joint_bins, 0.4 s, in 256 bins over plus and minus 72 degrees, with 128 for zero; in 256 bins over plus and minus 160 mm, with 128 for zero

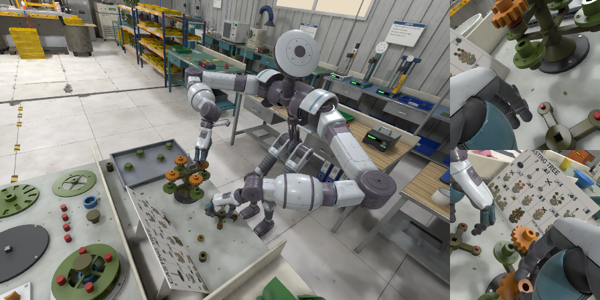R joints 118 43 -95 120 59 -59 52, 664 0 965, 0 3 -100, 82 57 2, 14, tips 21 41 152, 33 76 155, 9 75 154. L joints 99 64 -88 109 73 -42 6, 699 242 824, 0 0 -100, -74 67 0, 51, tips 21 -22 153, 34 -93 155, 9 -94 154. Torso joints 423. Base. Camera 1133 719 1643, -53 -63 -57, -81 57 12

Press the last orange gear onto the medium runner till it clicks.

128 128 126 127 127 130 129 0 126 108 136 130 140 133 129 138 133 128 128 128 128 128 128 128 110 128 128 128 128 128 128 128 128 128 127 128 128 128
